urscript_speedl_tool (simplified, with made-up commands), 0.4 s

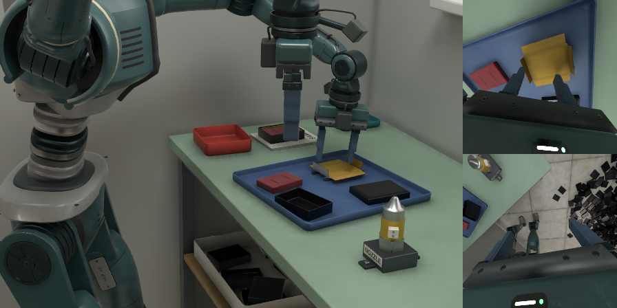R 88 342 1051, 0 100 0, -7 0 -100, 110. L 237 611 1610, -9 100 0, 100 9 0, 58. Base. Camera 1514, 0 35 94, 100 -1 0

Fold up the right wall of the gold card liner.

right: speedl(in_tool([0.000, 0.000, 0.000, 0.00, 0.00, 0.00]), a=5)
right: rq_move(0)
left: speedl(in_tool([-0.015, 0.031, 0.002, 0.04, 0.18, 1.76]), a=5)
left: rq_move(120)
set_base([0.000, 0.000, 0.000])
